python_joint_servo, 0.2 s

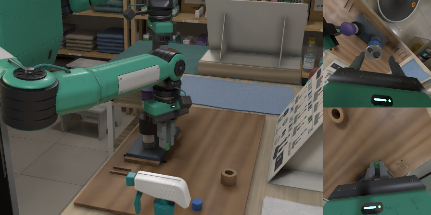R joints 82 34 -89 100 -98 87 101, 582 -125 96, 1 0 -100, -57 -82 -1, 15. L joints 104 28 -93 109 103 -90 112, 507 57 253, 0 0 -100, -51 86 0, 72. Torso joints 692. Base. Camera 859 -1105 619, -26 88 -39, 96 29 1
right.servo_j([1.430, 0.591, -1.553, 1.753, -1.707, 1.525, 1.770])
right.gripper.move(0.015)
left.servo_j([1.823, 0.487, -1.621, 1.904, 1.795, -1.563, 1.947])
left.gripper.move(0.072)
torso.move(0.692)
base.move(0.000, 0.000, 0.000)

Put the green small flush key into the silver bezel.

right.servo_j([1.505, 0.561, -1.516, 1.768, -1.622, 1.599, 1.584])
right.gripper.move(0.000)
left.servo_j([1.847, 0.611, -1.597, 2.001, 1.824, -1.597, 1.927])
